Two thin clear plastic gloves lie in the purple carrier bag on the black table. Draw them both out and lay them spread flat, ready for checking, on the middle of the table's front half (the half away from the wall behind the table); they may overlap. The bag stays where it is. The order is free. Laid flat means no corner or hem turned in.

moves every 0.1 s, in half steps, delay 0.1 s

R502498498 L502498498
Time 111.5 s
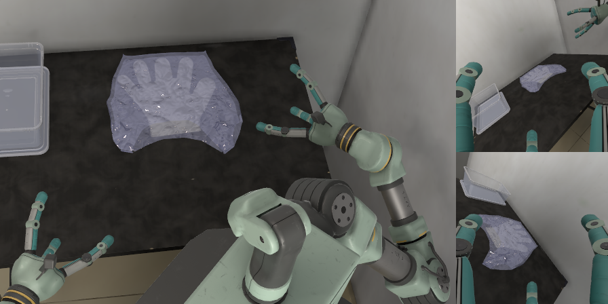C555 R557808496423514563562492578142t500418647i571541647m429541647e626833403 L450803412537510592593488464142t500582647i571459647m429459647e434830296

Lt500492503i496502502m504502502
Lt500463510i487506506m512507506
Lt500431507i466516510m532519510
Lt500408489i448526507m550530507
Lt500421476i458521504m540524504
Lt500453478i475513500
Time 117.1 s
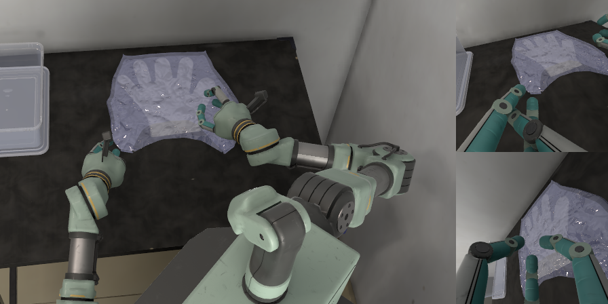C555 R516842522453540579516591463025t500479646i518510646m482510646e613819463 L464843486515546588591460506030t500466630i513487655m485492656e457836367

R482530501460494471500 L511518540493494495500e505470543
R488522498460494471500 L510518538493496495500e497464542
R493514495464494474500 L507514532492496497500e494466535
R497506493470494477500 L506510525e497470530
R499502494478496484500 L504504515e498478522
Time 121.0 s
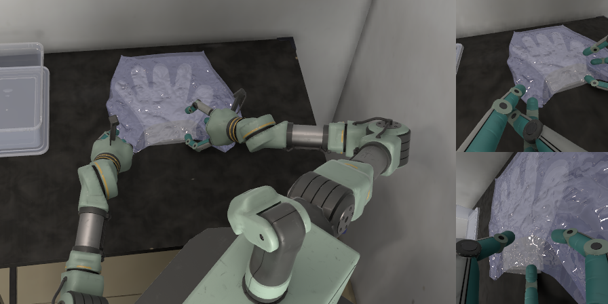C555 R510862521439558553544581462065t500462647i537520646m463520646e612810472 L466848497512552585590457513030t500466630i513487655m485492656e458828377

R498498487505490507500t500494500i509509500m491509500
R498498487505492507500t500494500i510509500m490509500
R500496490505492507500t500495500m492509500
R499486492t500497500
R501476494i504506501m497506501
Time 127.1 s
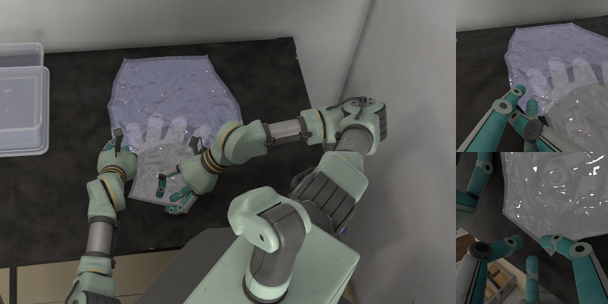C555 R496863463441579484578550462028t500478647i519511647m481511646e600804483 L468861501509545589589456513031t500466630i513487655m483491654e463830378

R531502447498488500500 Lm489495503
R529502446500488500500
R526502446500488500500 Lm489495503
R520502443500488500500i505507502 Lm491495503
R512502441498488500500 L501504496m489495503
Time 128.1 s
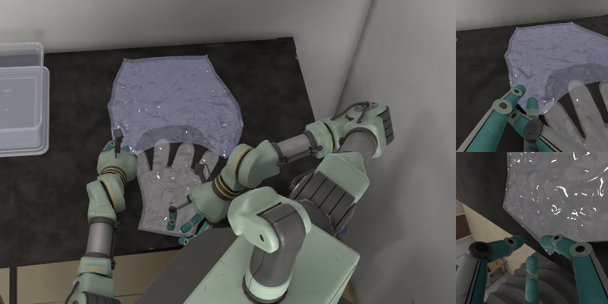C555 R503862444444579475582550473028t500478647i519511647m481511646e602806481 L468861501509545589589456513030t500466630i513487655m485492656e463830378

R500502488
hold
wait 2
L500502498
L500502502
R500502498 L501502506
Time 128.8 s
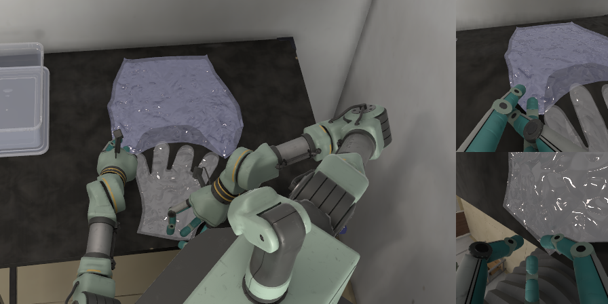C555 R503862442444579474583550474028t500478647i519511646m481511646e601807480 L468861501509545589589456514030t500466630i513487655m485492656e463830378

R500502500 L500502512500500500500m489494502
L500502514
R500502502 L499502516
Ri506506503 L500502512m489493501
L500502510
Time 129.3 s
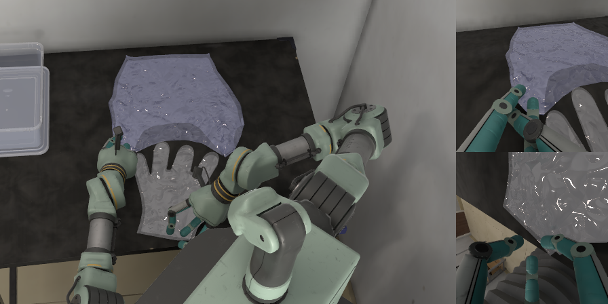C555 R502862442444579474583550474028t500478647i519512646m481511646e601807480 L468861504509545589589456513030t500466630i513487655m485493656e465828382

hold
Lm490493502
Ri508505503
Lm491494502
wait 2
R500484500i508505503 L500482498m492494502
R500462500i509505503 L501462496m490492503
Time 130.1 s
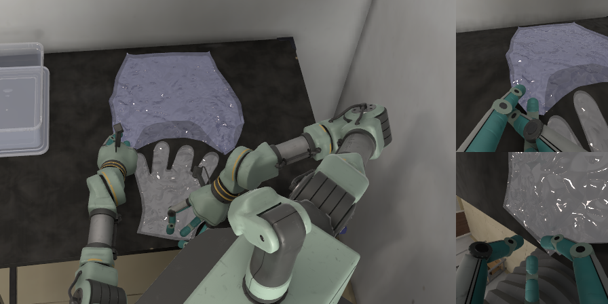C555 R503862443444579474583550474028t500478647i518512647m481511646e601807480 L468862505509545589589456513030t500466630i513487655m485493655e465827383

R500440500 L500442498m492494502
R504428501i500499500 L499432494m498498501
R523426520500504500500i495496498 L487430482m506504499
R545428546500508500500i493495498 L475432467m508505499
R564432566500512500500i495497498 L461436457
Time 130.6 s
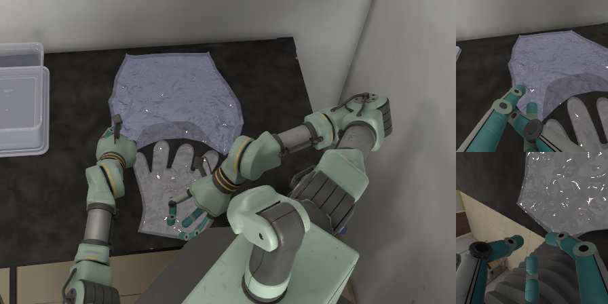C555 R503852444444579474583550474032t500478647i524515649m481511646e601800484 L467852505509546588589456514035t500466630i513487655m478487657e461826382

R573434571500512500500t500496500i501500499m496502501 L456440450m504503499
R577438572500514500500t500487500i510505499m489506500 L451448445
R577444574500514500500t500480500i517510500m482510500 L449456443
R571452569500516500500t500475500i522513500m478513500 L453464445
R562460563500516500500t500474500i524514500m476514500 L457470452
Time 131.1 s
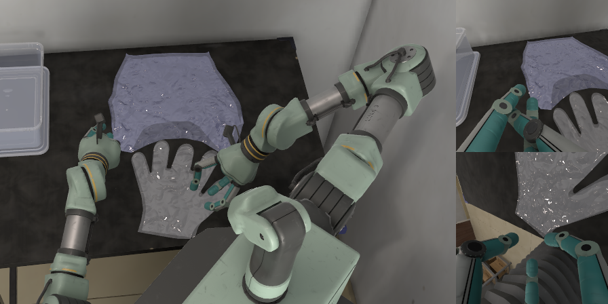C555 R519839460442579479580549466057t500463647i531518647m469518647e613753482 L457840494509546589589456514030t500466630i513487655m485492655e447825371

R555466558502516500500t500473500i525514500m475514500e506396465 L463476457e469500466
R546474549502514500500t500476499i525514499m475514499e533460461 L470482464
R536480539502510500500t500479500i521512499m478512499e562516458 L475488469
R530484527500508500500i514508499m486508499e574552458 L482490475
R527488523500506500500t500493500e570558461 L482490477
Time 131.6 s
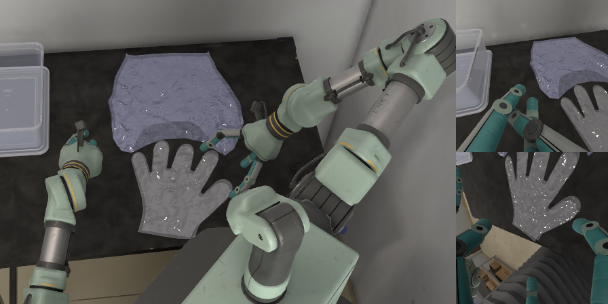C555 R529833471440579486576550458138t500424647i567539647m433539647e620742473 L450837487509546589589456514030t500466630i513487655m485492655e442825365

R525486522500506500500t500494499e561560462 L483490479
R527488523500506500500t500497499e551558464 L482490477
R530486527500508500500e551560460 L478492474
R537484535500510500500e550562456 L475490469
R542482542500510500500e550560454 L472490465
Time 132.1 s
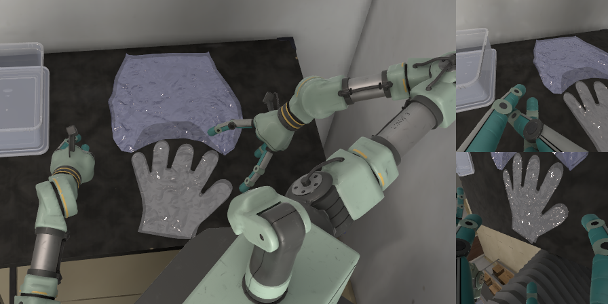C555 R535831477440579489574550454142t500418646i571541647m429541646e632754464 L446835482509546589589456514030t500466630i513487655m485492655e438825361

R542484540500510500500e537560460 L472492465
R538486537500510500500e530548467 L475494467
R503498496500500500500 L504496501
hold
hold
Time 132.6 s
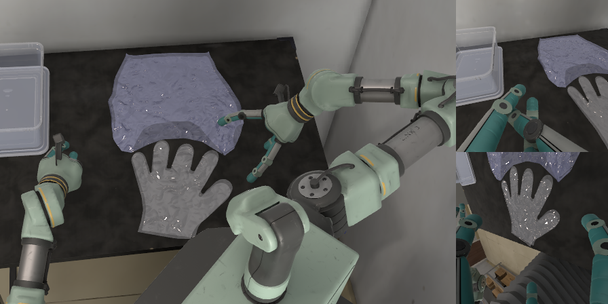C555 R539830481439579491572550452142t500418646i571541647m429541646e636758461 L441835477509546589589456514030t500466630i513487655m485492655e436825357

hold
hold
R492496497498502500500 L503498496
R485494495496504499500
R471492491494508499500
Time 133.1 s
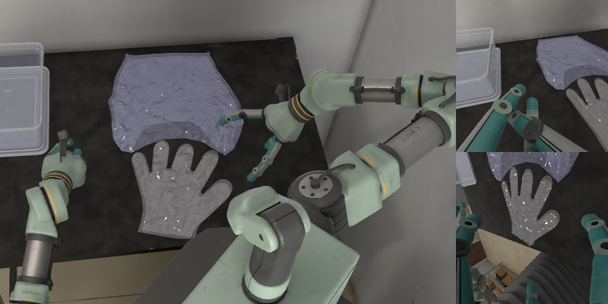C555 R538829481439579490572549450142t500418646i571541647m429541646e635758461 L443835479509546589589456514030t500466630i513487655m485492655e437825359

R465492490492510499500
R466492488492510499500
R471492489494510499500
R483494493
hold
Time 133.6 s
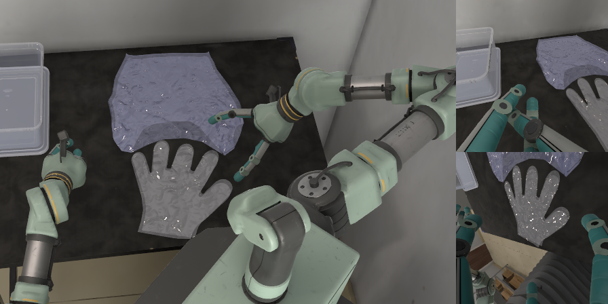C555 R532828480439579491569546443142t500418646i571541647m429541646e632758466 L443835479509546589589456514030t500466630i513487655m485492655e437825358

hold
R499496496
L500496498
hold
hold
hold
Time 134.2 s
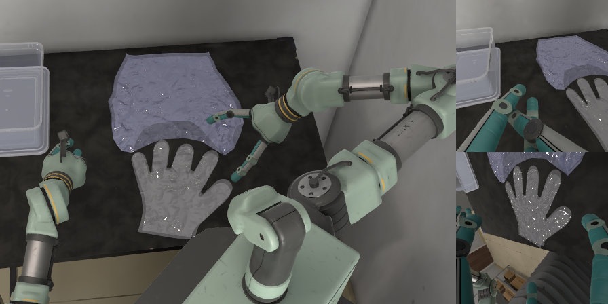C555 R532828479439579491568546443142t500418646i571541647m429541646e631758466 L443835479509546589589456514030t500466630i513487655m485492655e437825358

hold
hold
hold
hold
hold
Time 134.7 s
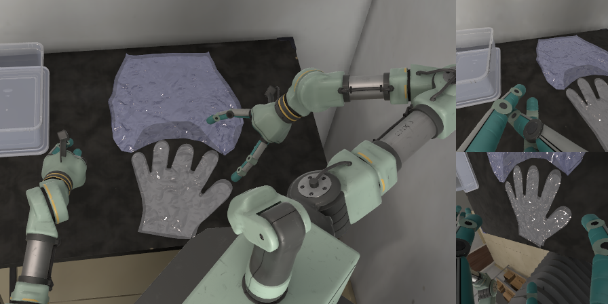C555 R532828479439579491568546443142t500418646i571541647m429541646e631758466 L443835479509546589589456514030t500466630i513487655m485492655e437825358

hold
hold
hold
hold
hold
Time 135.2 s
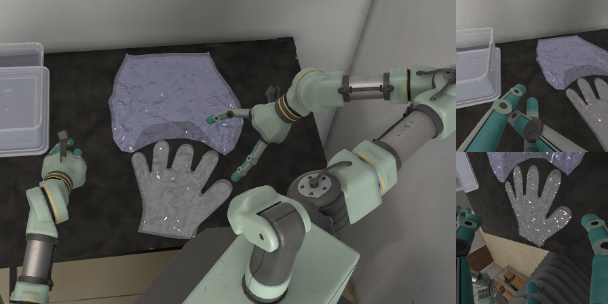C555 R532828479439579491568546443142t500418646i571541647m429541646e631758466 L443835479509546589589456514030t500466630i513487655m485492655e437825358

done
